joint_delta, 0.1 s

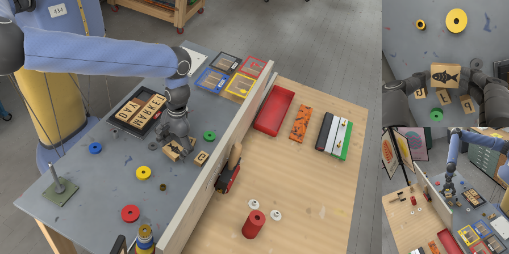R joints 110 30 -116 99 -71 12 -12, 805 -148 63, 3 0 -100, -98 17 -3, 64, tips 0 -44 177, 15 43 178, -15 42 178. Torso joints 645. Base. Camera 1172 -743 938, -32 60 -73, 82 56 11

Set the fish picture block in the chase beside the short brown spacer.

R513519525569500452608485t500510498i500493499m500493499 B500500500
